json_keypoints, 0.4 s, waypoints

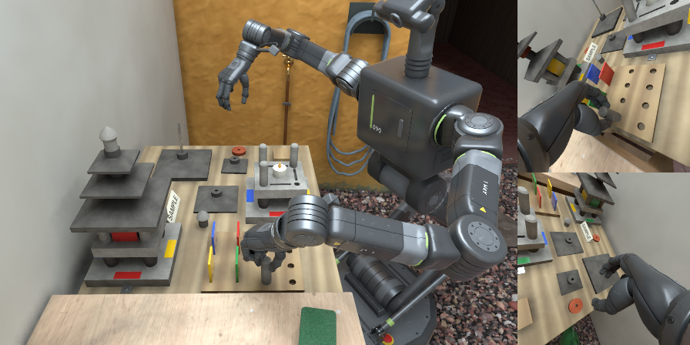R 414 -349 196, 0 0 -100, 97 24 0, 51, tips 15 13 124, 24 79 125, 6 80 125, -10 40 66, -22 39 59. L 583 191 72, 0 0 -100, -33 95 0, 16, tips 15 -32 124, 24 -63 125, 6 -63 125, -10 -40 62, -21 -39 56. Base. Camera 857 695 700, -37 -74 -56, -89 45 0
{"right": {"points": [414.9, -348.8, 316.0, 379.7, -357.1, 196.1, 449.0, -339.9, 195.9], "thumb": [14.8, 13.4, 124.3], "index": [24.2, 79.4, 125.4], "middle": [6.5, 80.1, 125.3], "ring": [-9.8, 40.1, 65.9], "little": [-21.5, 39.5, 59.3]}, "left": {"points": [582.9, 191.2, 191.8, 576.8, 208.4, 71.8, 588.6, 174.4, 71.8], "thumb": [15.2, -31.9, 123.6], "index": [23.7, -62.7, 124.9], "middle": [6.1, -63.1, 125.1], "ring": [-9.8, -40.0, 62.5], "little": [-20.9, -39.3, 56.4]}, "base": [0.0, 0.0, 0.000]}

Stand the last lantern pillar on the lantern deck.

{"right": {"points": [414.7, -348.8, 316.1, 379.6, -357.1, 196.2, 448.9, -339.8, 196.0], "thumb": [15.2, 13.1, 124.3], "index": [24.2, 79.5, 125.4], "middle": [6.4, 80.3, 125.3], "ring": [-9.8, 40.1, 65.7], "little": [-21.4, 39.2, 59.4]}, "left": {"points": [569.3, 177.5, 230.0, 565.8, 187.5, 110.0, 572.6, 167.8, 110.0], "thumb": [16.2, -42.5, 120.6], "index": [22.9, -57.8, 123.3], "middle": [6.1, -57.6, 123.0], "ring": [-9.7, -40.2, 58.6], "little": [-20.7, -40.1, 53.1]}}
